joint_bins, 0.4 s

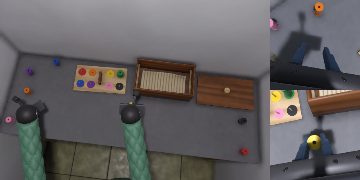R joints -2 -7 -11 110 -13 -84 12, 654 -98 105, 42 -3 -91, -6 -100 0, 28. L joints -2 5 8 111 -6 -87 25, 646 394 107, 35 23 -91, 54 -84 0, 44. Torso joints 938. Camera 363 -103 1288, 30 -1 -95, -2 -100 1

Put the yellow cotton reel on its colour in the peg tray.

153 130 108 100 134 131 137 60 121 132 149 132 131 127 136 101 128
